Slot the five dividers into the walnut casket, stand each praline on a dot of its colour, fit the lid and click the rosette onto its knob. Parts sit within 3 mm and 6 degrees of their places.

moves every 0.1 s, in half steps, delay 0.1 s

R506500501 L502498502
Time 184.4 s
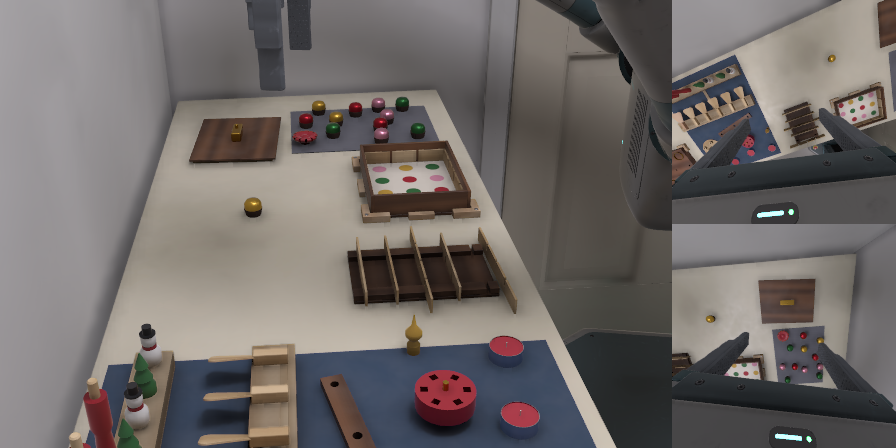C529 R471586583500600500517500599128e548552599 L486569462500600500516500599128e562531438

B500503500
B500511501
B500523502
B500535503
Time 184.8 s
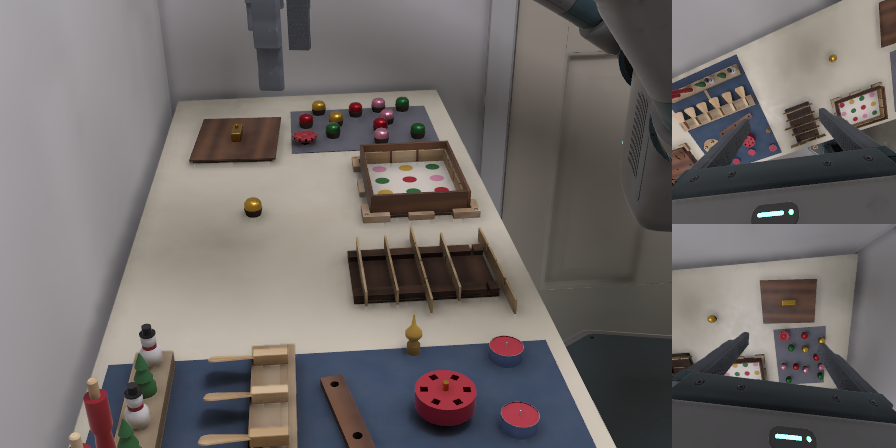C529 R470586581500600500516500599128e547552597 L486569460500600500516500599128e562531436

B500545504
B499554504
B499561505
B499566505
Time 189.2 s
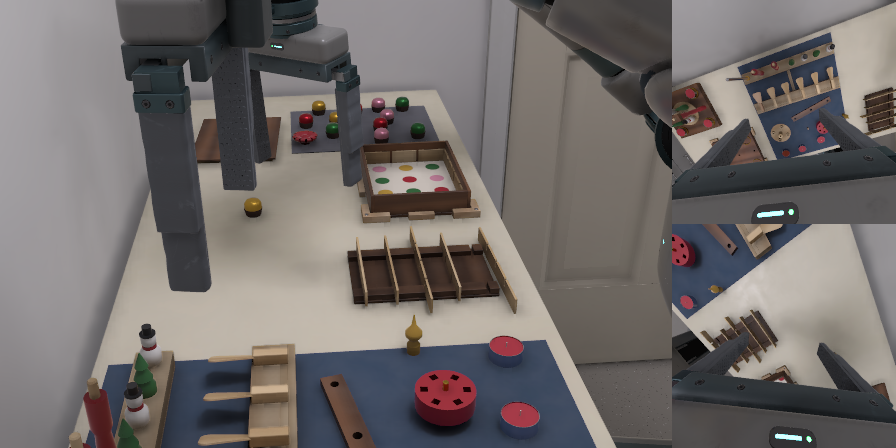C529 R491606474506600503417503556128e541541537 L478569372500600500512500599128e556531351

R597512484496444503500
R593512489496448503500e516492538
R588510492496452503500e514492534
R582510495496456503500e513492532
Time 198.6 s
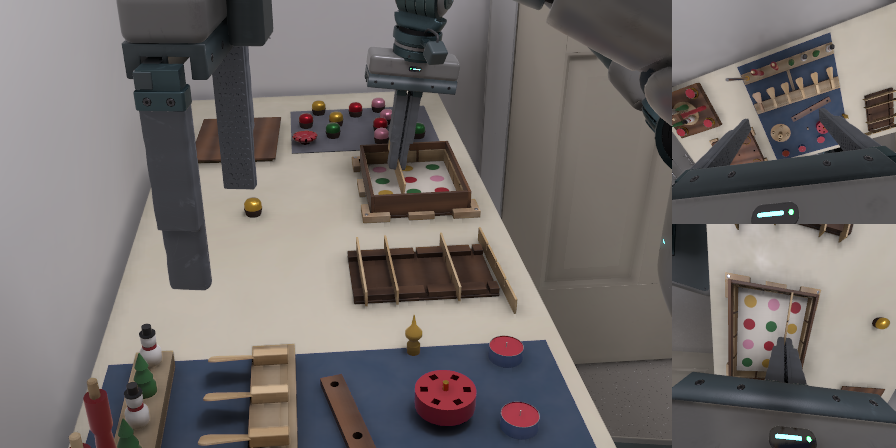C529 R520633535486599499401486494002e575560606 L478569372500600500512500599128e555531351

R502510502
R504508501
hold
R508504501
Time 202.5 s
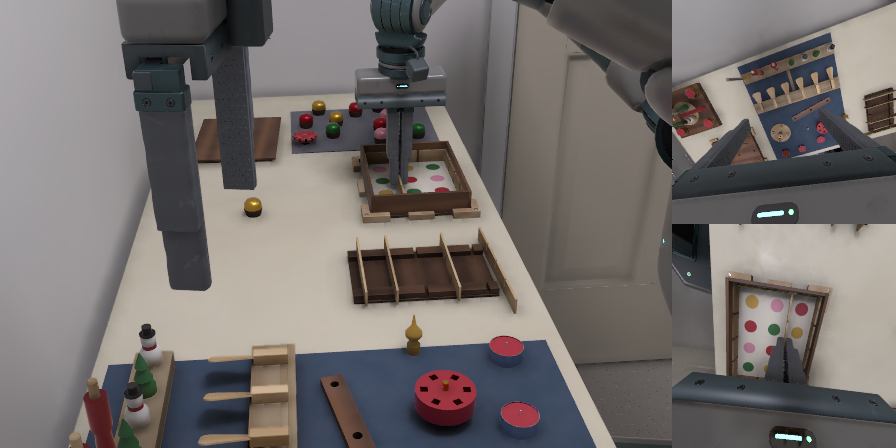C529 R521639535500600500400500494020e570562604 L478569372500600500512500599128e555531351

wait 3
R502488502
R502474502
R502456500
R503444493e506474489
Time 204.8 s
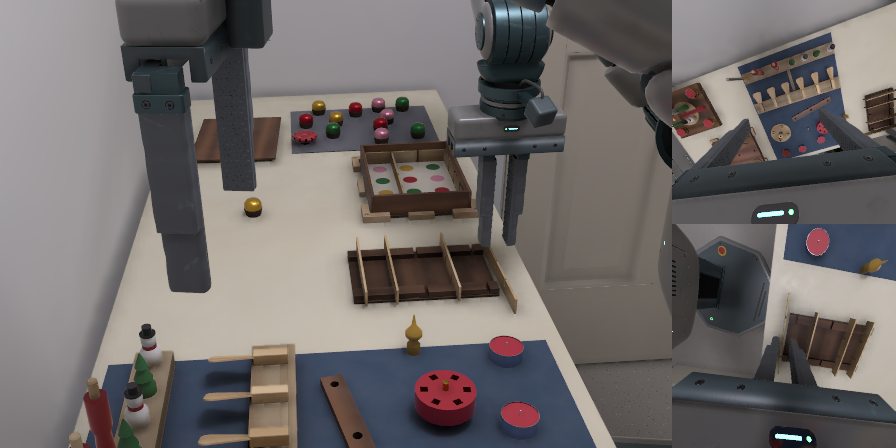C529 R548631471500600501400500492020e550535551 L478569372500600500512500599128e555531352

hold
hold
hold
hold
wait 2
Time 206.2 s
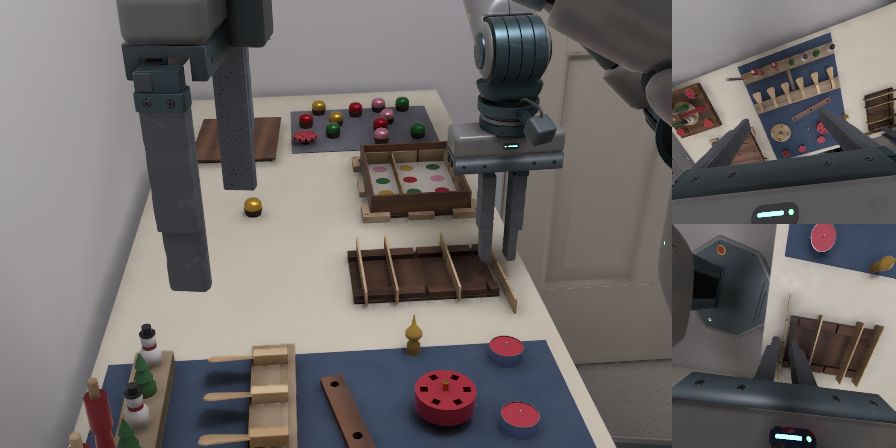C529 R548638471500600500400500492020e547538549 L478569372500600500512500599128e555531351

R502510502
R502502502
R502500502500500502480
hold
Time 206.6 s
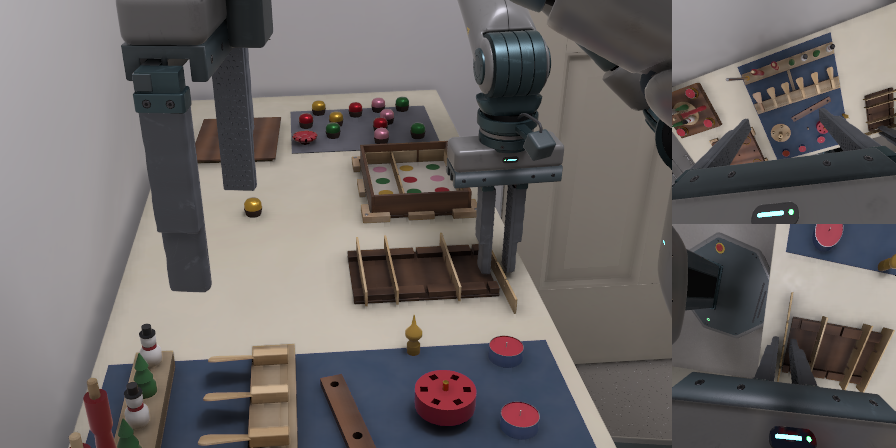C529 R548640471500600500400500491020e547538549 L478569372500600500512500599128e555531352

hold
hold
R502498502
R502490502
R502478502
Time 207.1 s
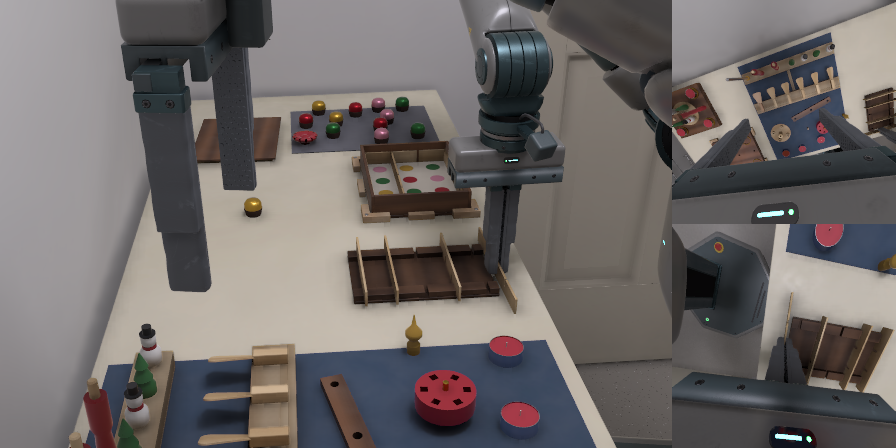C529 R548640471500600500400500491002e547537548 L478569372500600500512500599128e555531352

R502460500
R501444504
R494428527
R485422559499500504500e545486576
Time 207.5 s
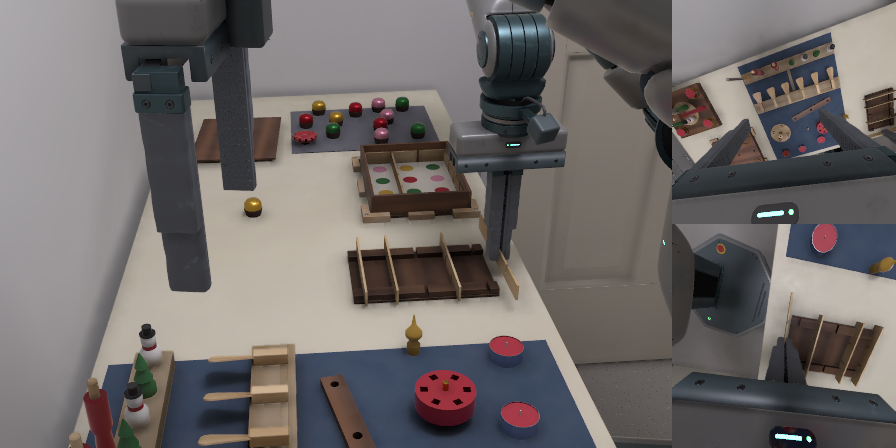C529 R548632472499600500400500491002e550535552 L478569372500600500512500599128e555531352

R476436601501502506500e555498613
R467458633501502508500e562514634
R462480654504502510500e564534645
R460494663504502510500e567548647
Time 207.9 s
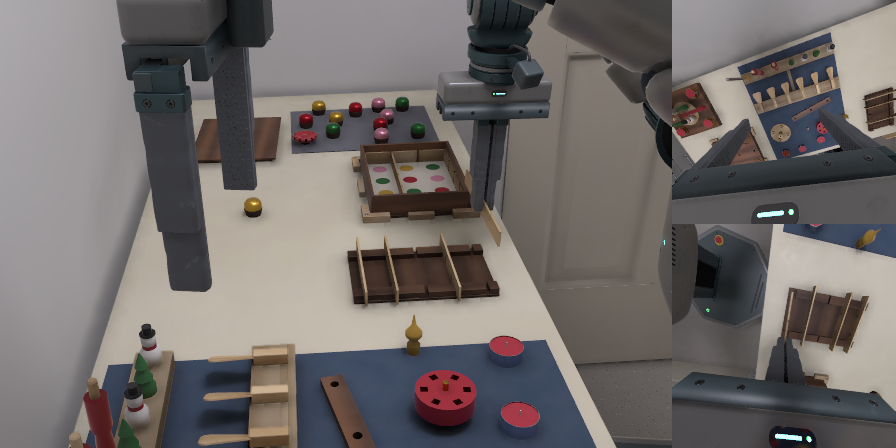C529 R543624491496600500400496492002e560537572 L478569372500600500512500599128e555531352

R458498663504504512500e572556642
R460500663504504512500e577564635
R460502661504504512500e582568626
R461506654504502512500e579572613
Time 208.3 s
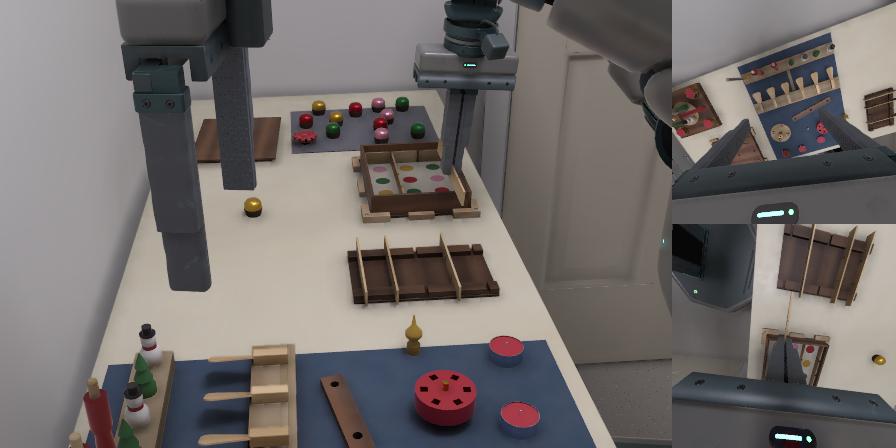C529 R537624514491600501401491493002e569544590 L478569372500600500512500599128e555531352

R467514631e563566589
R476522599503502506500e545556564
R485524559
R492522528
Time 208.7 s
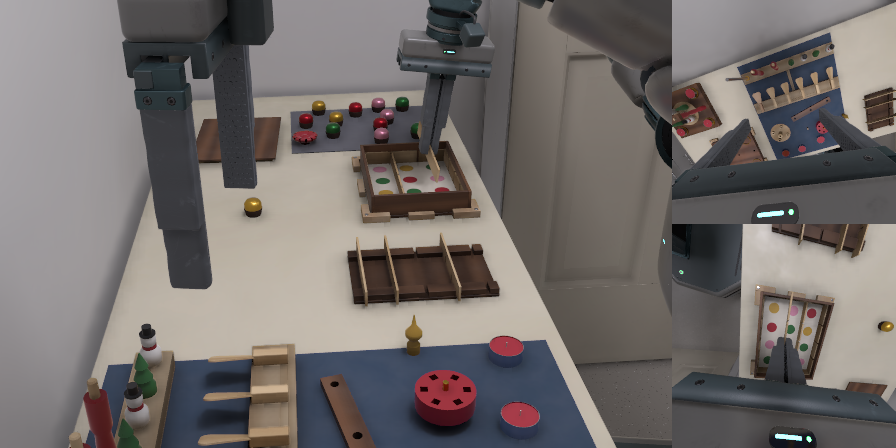C529 R532626534487599501401487494002e581555607 L478569372500600500512500599128e555531351

R497514509502500502500
hold
hold
hold
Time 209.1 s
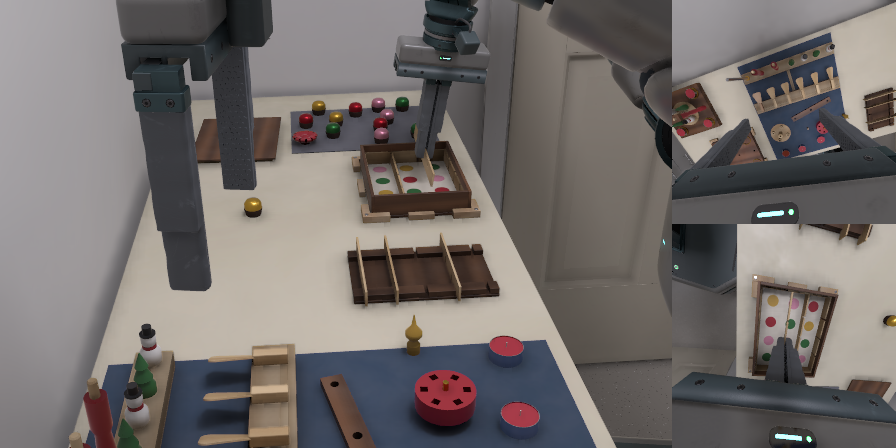C529 R531629537486599503401486494002e582558609 L478569372500600500512500599128e555531352

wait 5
R504498497
R506498497
R506502497
R504506497
R502508498
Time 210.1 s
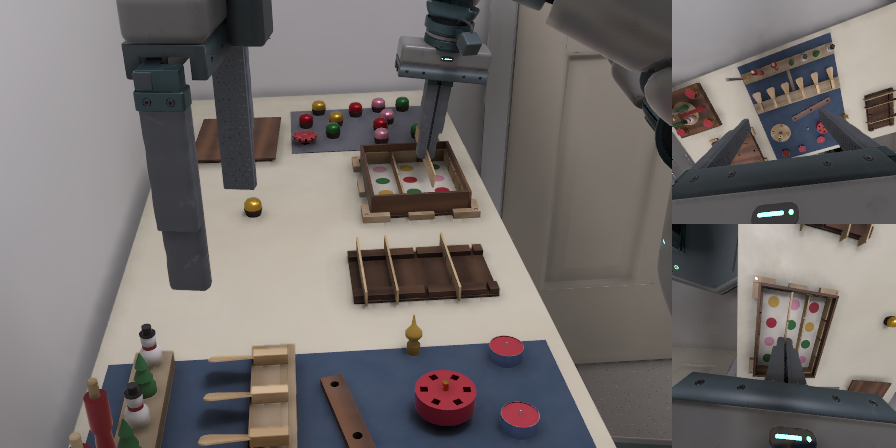C529 R532629536486599503401486494002e582557608 L478569372500600500512500599128e555531352

R502508498
R502506498
R503504495
R501504494498500500500
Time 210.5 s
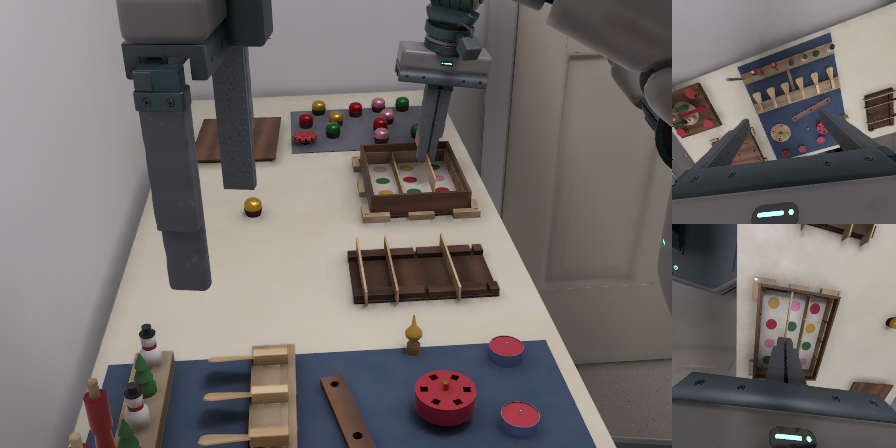C529 R532631536486599503401486494002e581558608 L478569372500600500512500599128e555531352

R501504494496500501500
R502508498494500501500
R502510500494498501500
R502512500
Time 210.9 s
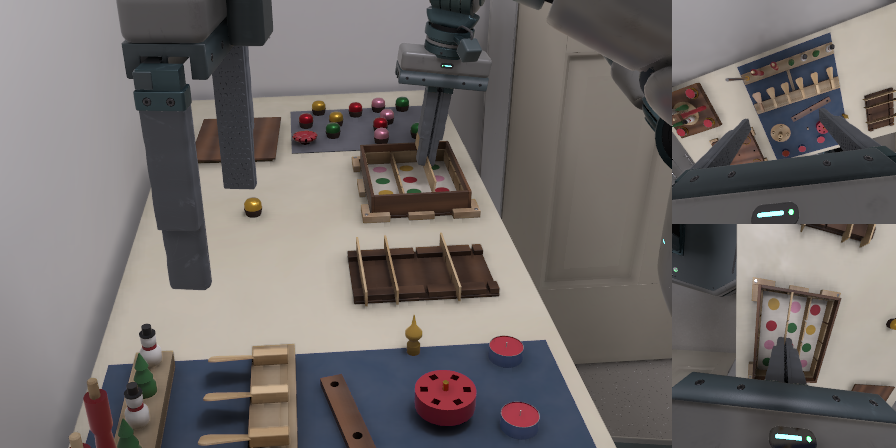C529 R532632535486599500401486495002e582559609 L478569372500600500512500599128e555531352

R502512502
R502512502
R502510502
hold
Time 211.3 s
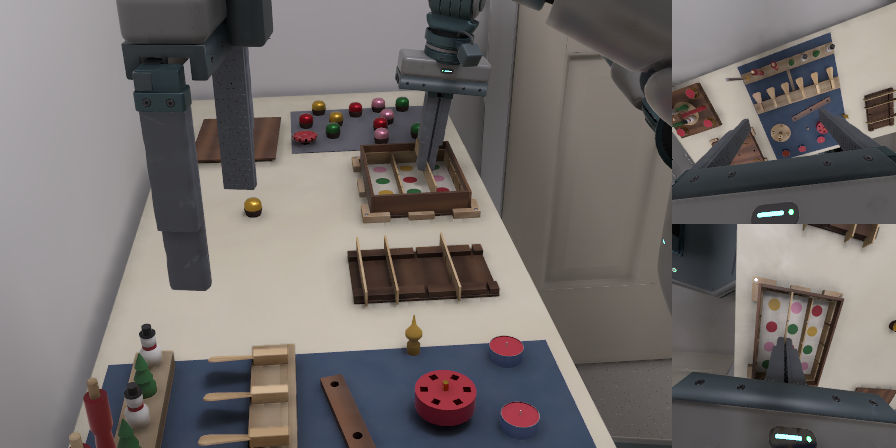C529 R532634535486599499401486494002e582561610 L478569372500600500512500599128e555531352

R506504501
R508504501
R512504500
R514504502500500498500
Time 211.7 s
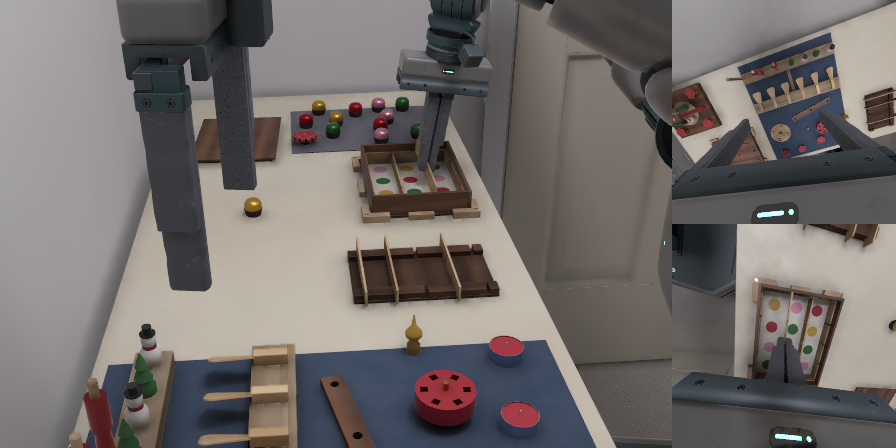C529 R532634535485599499401485494002e582561610 L478569372500600500512500599128e555531351

R514504502
R512504502
R514502502500500498500
hold
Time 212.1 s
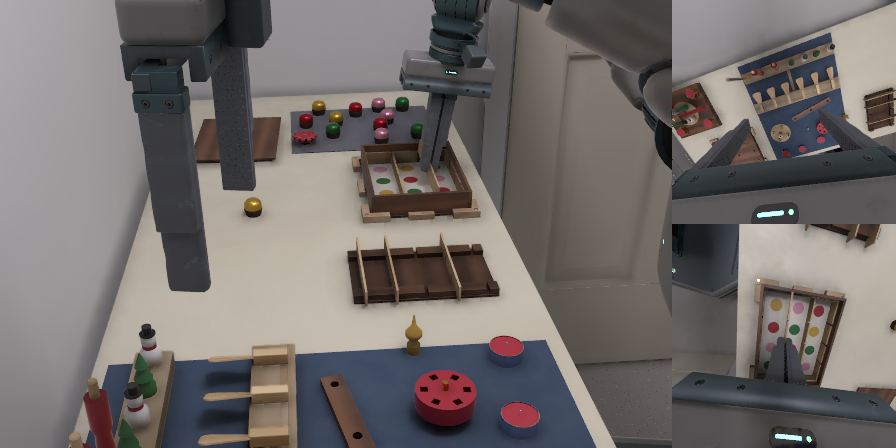C529 R533634535484599499401484494002e583562611 L478569372500600500512500599128e555531351

hold
hold
R512502500501500492500
R508504501500500486500
R506504501501500482500
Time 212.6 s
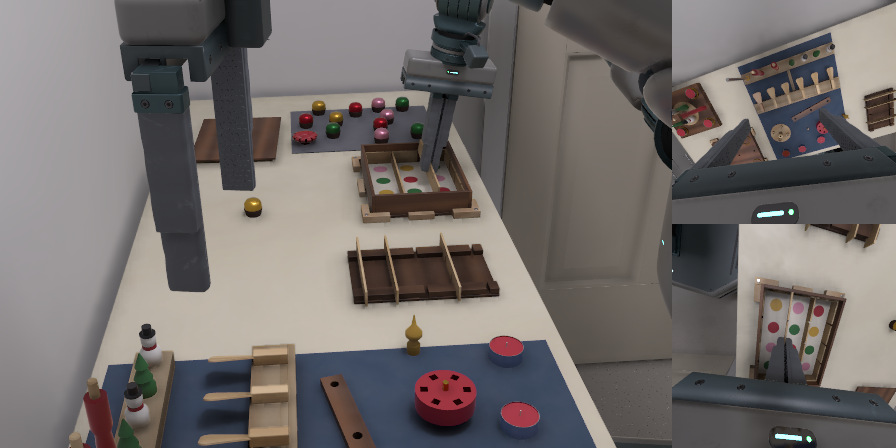C529 R533634535484599499401484494002e583562611 L478569372500600500512500599128e556531351

R502504500500500478500e470492481
R500504500501500480500
R500508500501500482500
R500512500502500488500
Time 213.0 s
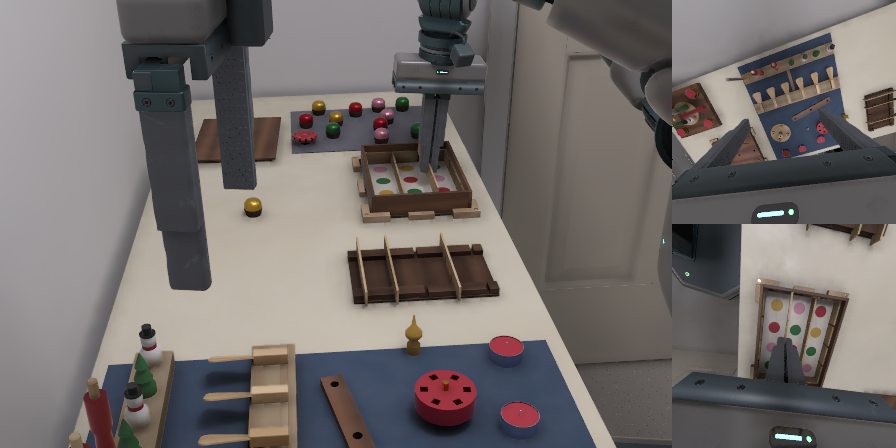C529 R533634535494600499400494494002e580561609 L478569372500600500512500599128e556531351

R500514500501500492500
R500514502
R500512502
R502514502
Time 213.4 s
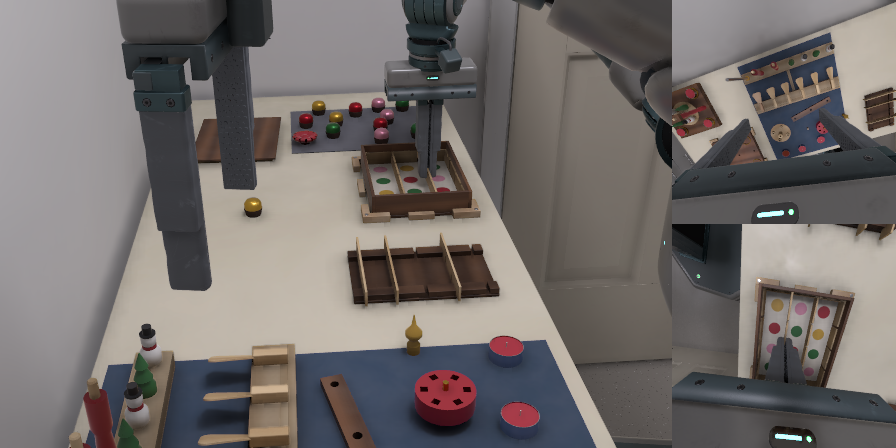C529 R532637535500600500400500494002e577561608 L478569372500600500512500599128e555531351

R502514500
R502512500
hold
hold
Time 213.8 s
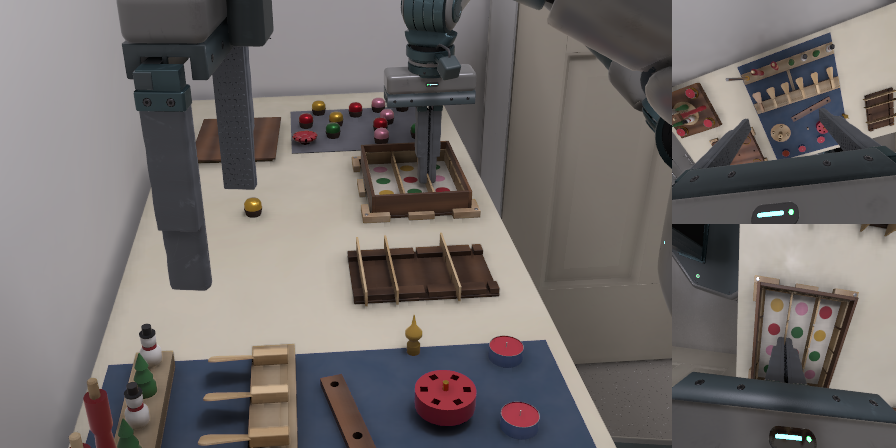C529 R532639535500600500400500494002e576562608 L478569372500600500512500599128e555531351

R500502500
R500498500
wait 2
R502498500
hold
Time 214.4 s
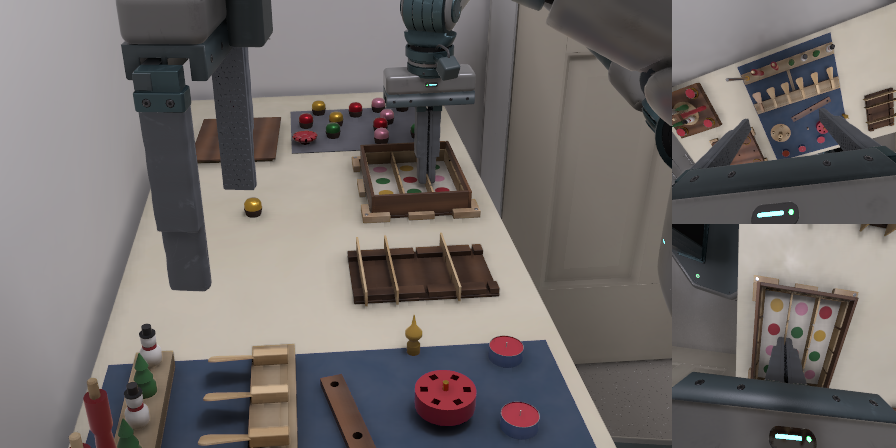C529 R532639535500600500400500494002e576562608 L478569372500600500512500599128e555531351

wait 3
R502498498
hold
hold
R502498500500500500518
hold
hold
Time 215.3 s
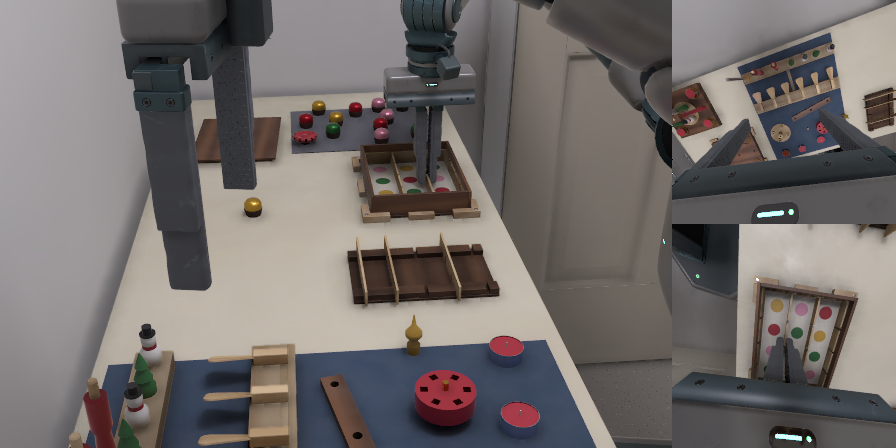C529 R532639535500600500400500494019e576562608 L478569372500600500512500599128e555531351

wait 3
R502486500
R502474500
R502456500
R499444494e506472487
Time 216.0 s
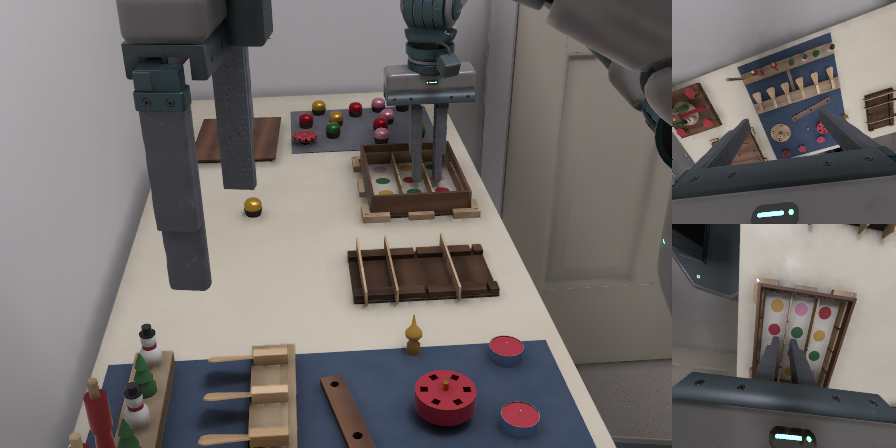C529 R532637535500600499400500494020e576562608 L478569372500600500512500599128e555531351

R488440465e482458464
R472444430e453446435
R458462389e417444404
R445478361e399448381
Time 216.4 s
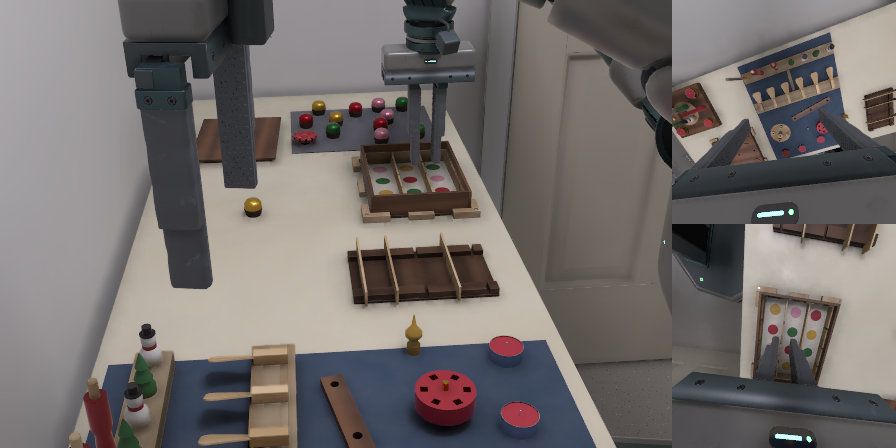C529 R531628531500600500400500494020e575556603 L478569372500600500512500599128e555531351

R441490348e393456368
R440496344e396468359
R440498342e401478356
R440500342e409486355
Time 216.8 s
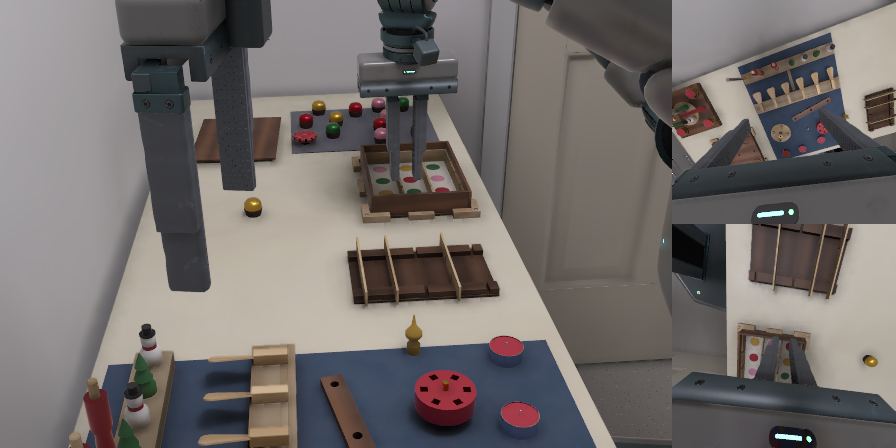C529 R521626508501600500400501494020e559547583 L478569372500600500512500599128e555531351

R438502344e417496353
R441506352e428504358
R451518376e442514380
R462528407
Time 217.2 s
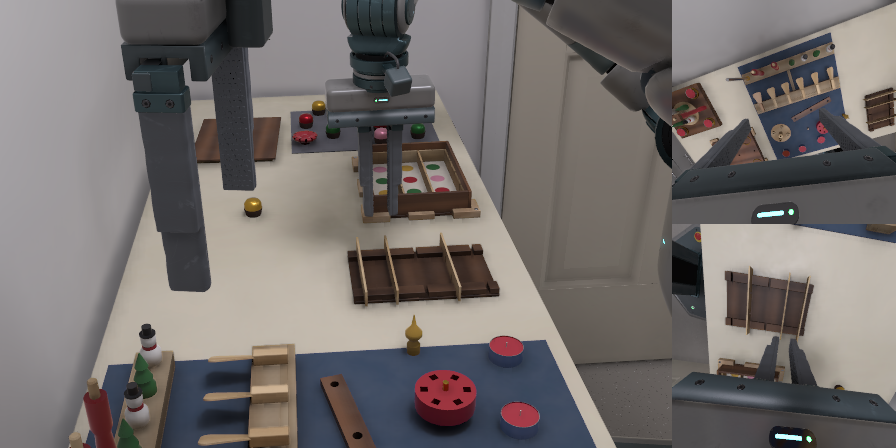C529 R510626479501600500400501494020e542546553 L478569372500600500512500599128e556531351

R479530447
R490526475498500502500
hold
hold
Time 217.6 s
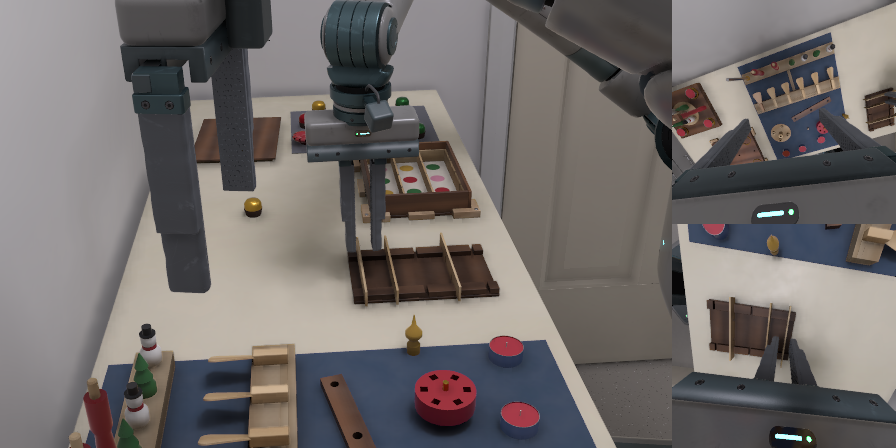C529 R506631470501600500400501494020e539548547 L478569372500600500512500599128e556531352

R502502502
hold
hold
hold
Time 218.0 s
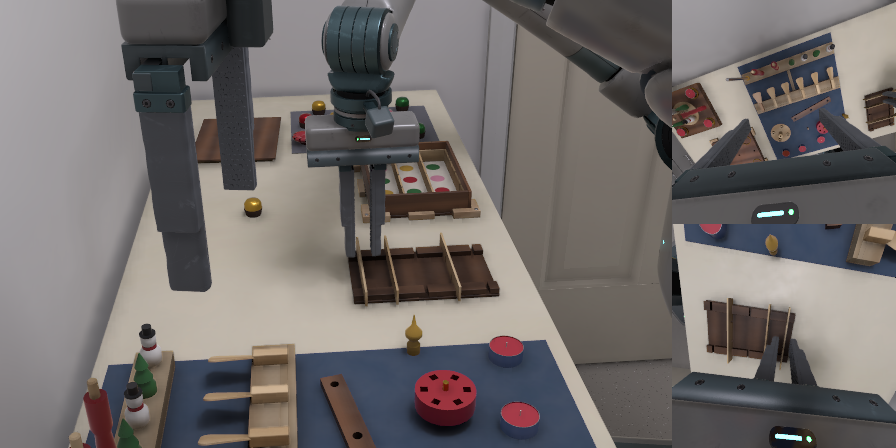C529 R506632470500600500400500494020e538548547 L478569372500600500512500599128e556531352

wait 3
R501498504
hold
hold
R502498502
hold
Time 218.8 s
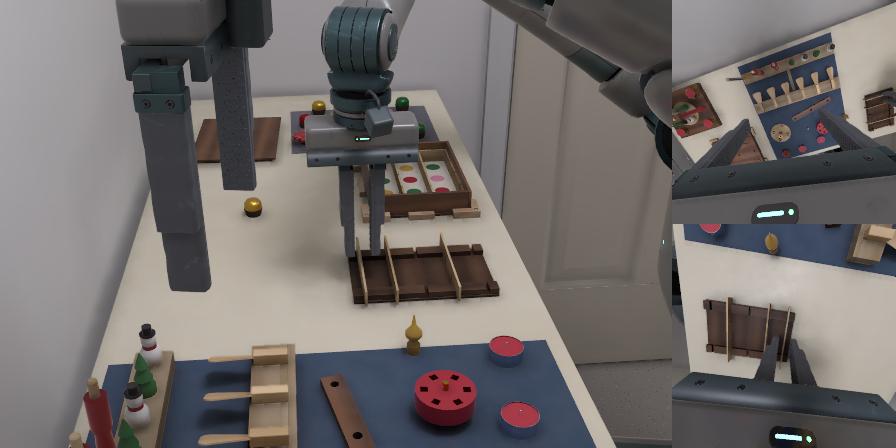C529 R506632470500600500400500494020e538549547 L478569372500600500512500599128e555531352

hold
R502516502
R500534502
R501544504500498500500
R498538502
R500522502
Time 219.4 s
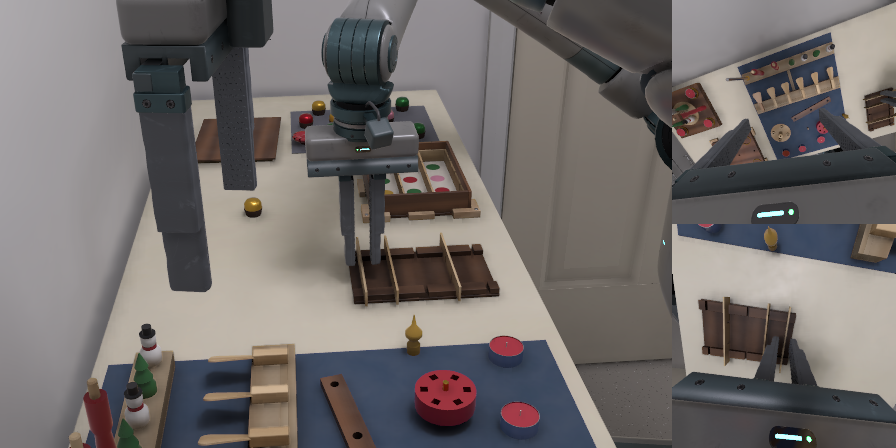C529 R505637470500600500400500494020e536552547 L478569372500600500512500599128e555531352

R502510502
hold
R502500502500500500480
hold
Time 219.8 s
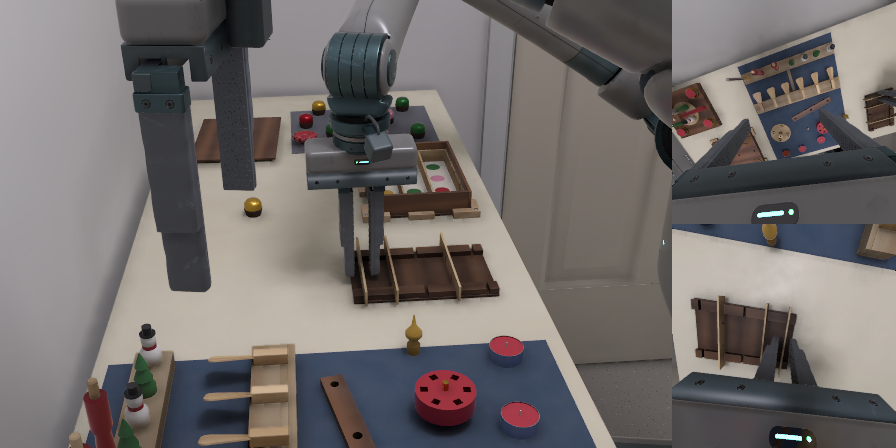C529 R505639470500600500400500493020e536552547 L478569372500600500512500599128e556531352

hold
R502498502
R502496502e501494496
R502488502
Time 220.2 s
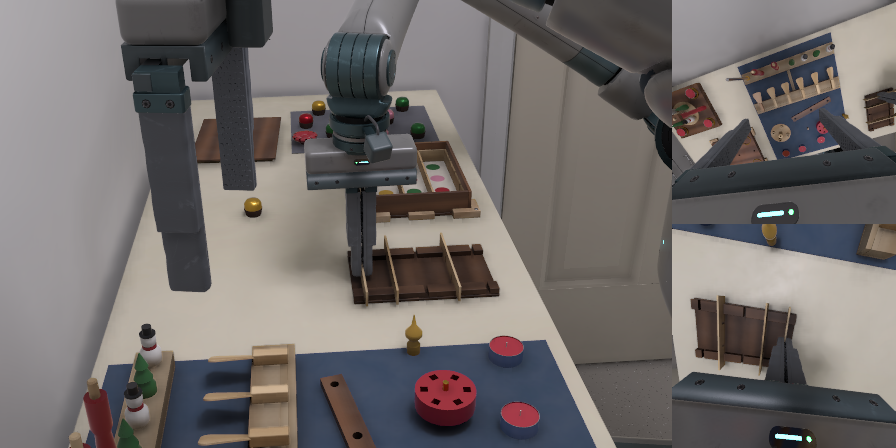C529 R505639470500600500400500493002e536552547 L478569372500600500512500599128e556531352

R502476502
R502460502
R503446506500504502500
R509432529502516502500
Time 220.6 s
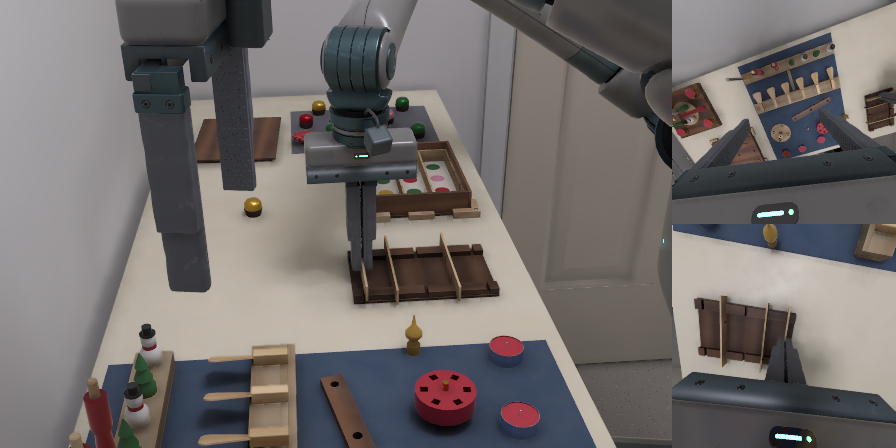C529 R505636470500600500400500493002e537550547 L478569372500600500512500599128e556531351

R518428558502534502500e545454539
R528440595505554503500e559450565
R534462620505568503500e570452582
R538482634507576503500e571462586
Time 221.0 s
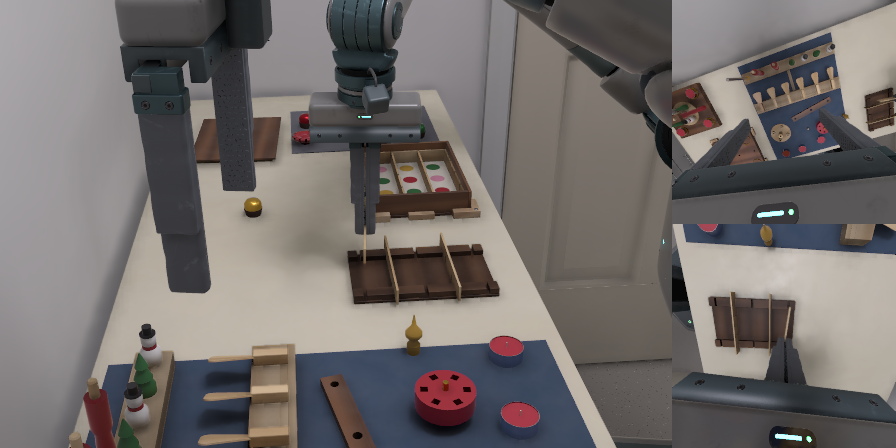C529 R508625480499600502401498513002e547542557 L478569372500600500512500599128e556531351

R538492634507580503500e570470582
R538496630509580503500e569474574
R537498626509580503500e568478568
R537498624509580503500e567480564
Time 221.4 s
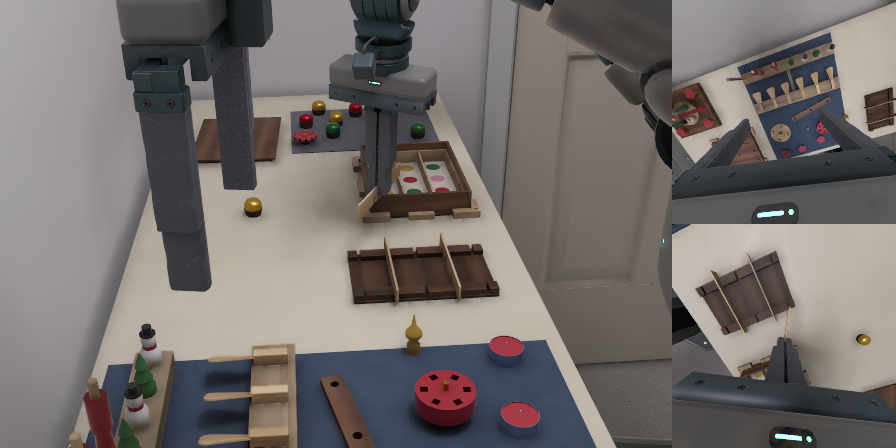C529 R514624501498600506417495555002e559537570 L478569372500600500512500599128e555531351

R537498624509580505500e569484564
R537498626509580505500e563502573
R538500630509580505500e559524586
R540502635507578503500e555548600
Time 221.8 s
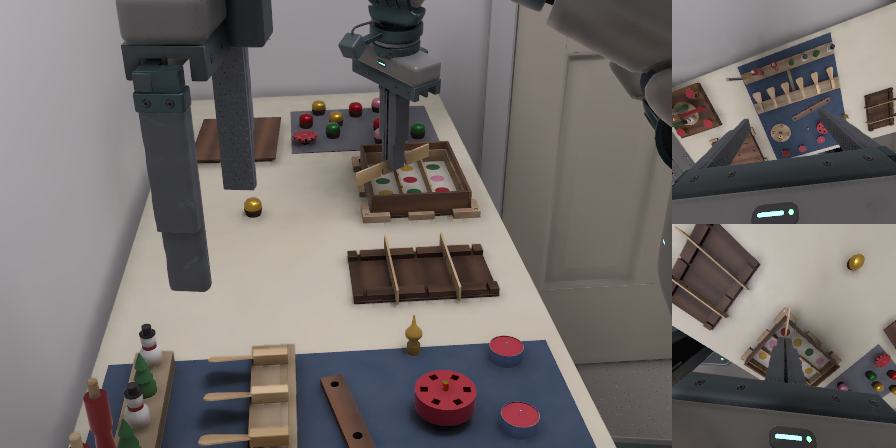C529 R520623522500599511450491586002e570536583 L478569372500600500512500599128e555531351

R540506633507572503500e554562605
R535514616507558503500e542568592
R527522589506544501500
R517524552504526499500
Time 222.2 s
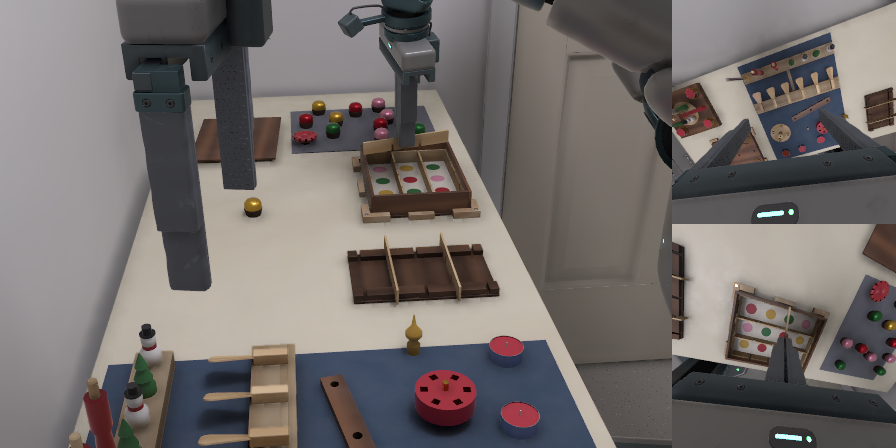C529 R525625542502599513486487598002e579546599 L478569372500600500512500599128e555532352

R508522525502512500500
hold
hold
hold
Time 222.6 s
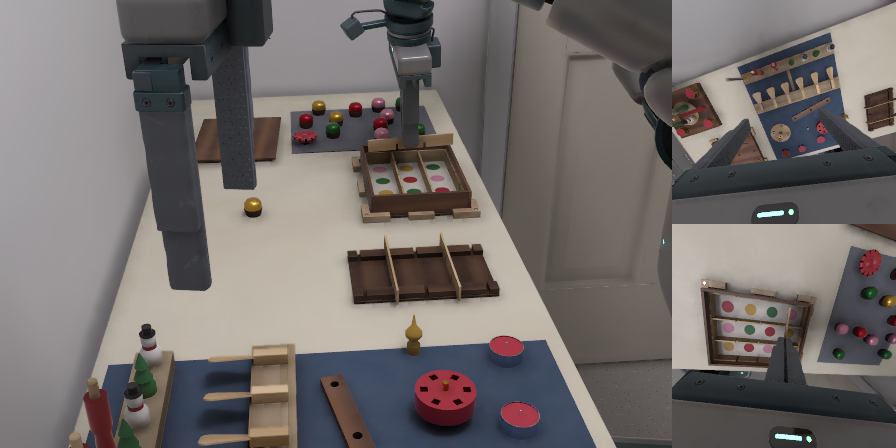C529 R527628547504599514494486599002e580548601 L478569372500600500512500599128e555532352

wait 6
R502498498
hold
hold
hold
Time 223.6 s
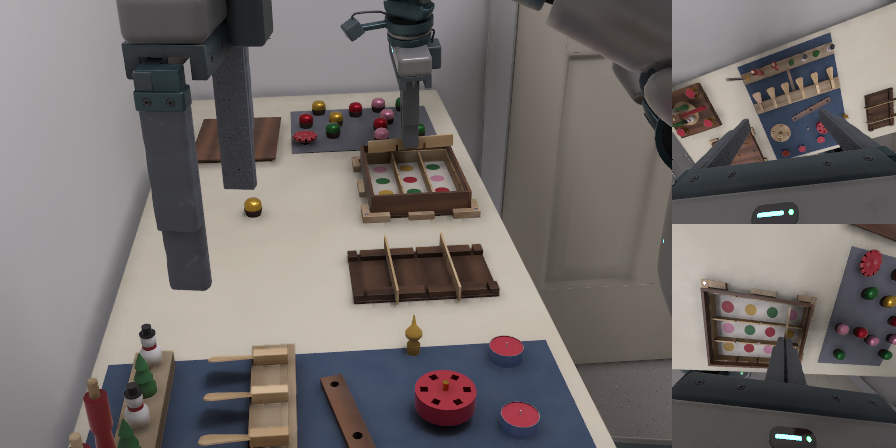C529 R527628547504599514494486599002e579548601 L478569372500600500512500599128e555532352

hold
R502502500
R502506500
R502510500
R500510500
R500508500
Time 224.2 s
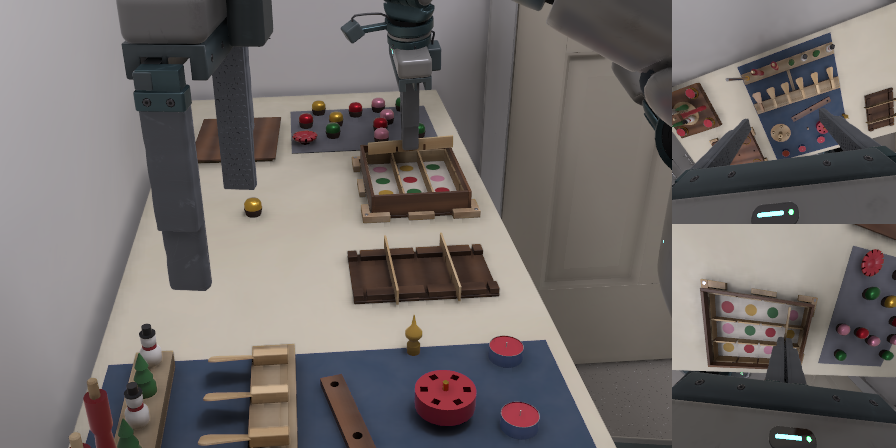C529 R527629547504599514494486599002e579549601 L478569372500600500512500599128e555532352

R498504498
R496504499500500502500
R496504499501500504500
R498506498499500506500
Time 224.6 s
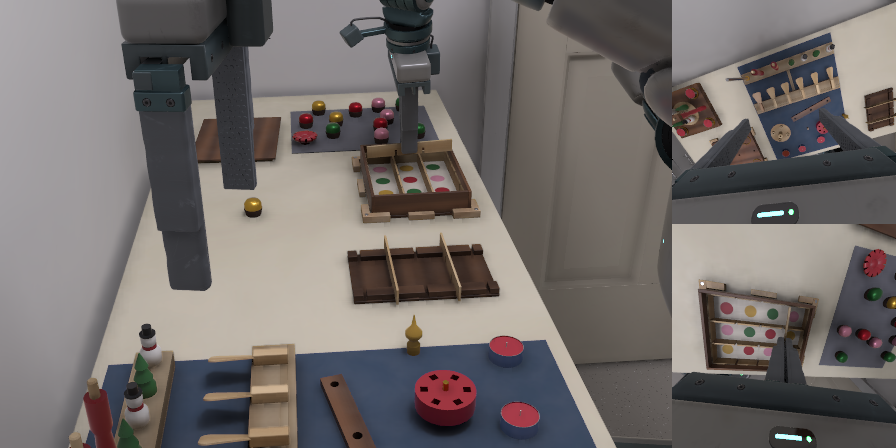C529 R526631546503599514494486599002e578549601 L478569372500600500512500599128e555532352

R502510500499498508500
R502510500
R504512501
R504512501
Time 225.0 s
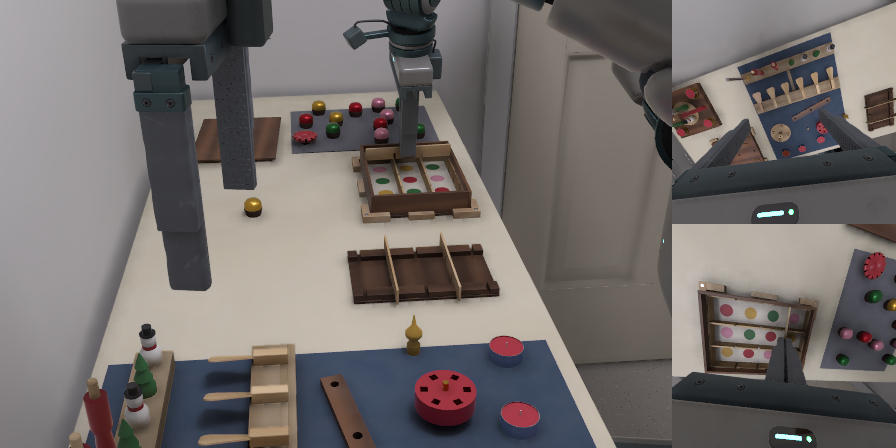C529 R526632546500599514494486599002e579550602 L478569372500600500512500599128e555532352

R504512501
R502508500
R502506498
R501506496
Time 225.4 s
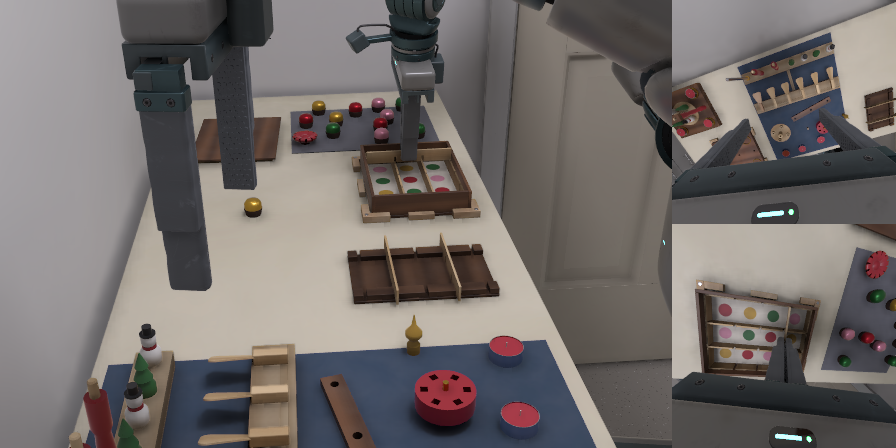C529 R526634546499599514494486599002e579550602 L478569372500600500512500599128e555531352

R503506491
R502506489
R502506488
R502506488
